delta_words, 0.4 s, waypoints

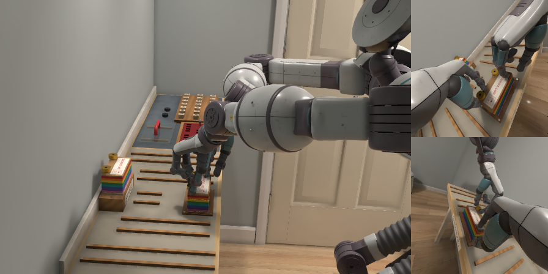R 46 612 1370, -14 96 -24, -59 -28 -75, 16, tips 22 32 153, 23 84 155, 9 54 93. L -12 602 1259, 1 100 3, 79 2 -61, 3, tips 4 -41 153, 40 -74 155, 8 -55 97. Base. Camera 681, 2 35 94, 100 -4 0

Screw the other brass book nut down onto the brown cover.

R down 5 tipaway 1 tipright 1 close 1t500500500i501497499m500500500 L left 1 open 7t518503499i484498499m500500499
